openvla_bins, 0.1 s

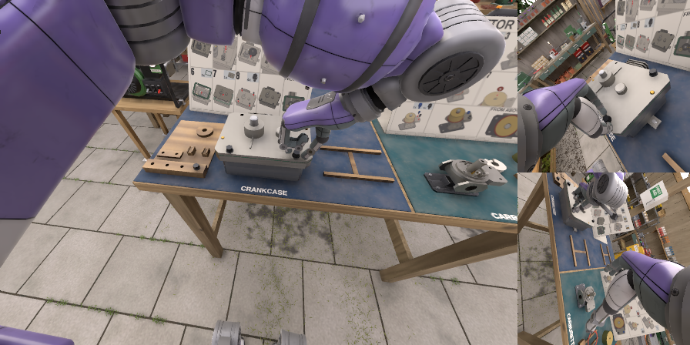R 413 -14 157, 36 40 85, -54 -65 53, 96, tips 15 -12 123, 21 106 124, 4 106 125, -13 107 122. L 79 -44 358, -5 62 78, 92 34 -22, 9, tips 15 -30 124, 16 -64 125, 6 -44 74, -10 -40 66. Base. Camera 355, 0 -63 -77

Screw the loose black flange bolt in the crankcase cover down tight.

128 128 128 128 128 128 255 128 128 128 128 128 128 128 128 128 128 128 128 128 128 128 128 128 128 22 128 126 128 128 130 128 128 128 128 128 128 128 128 128 128
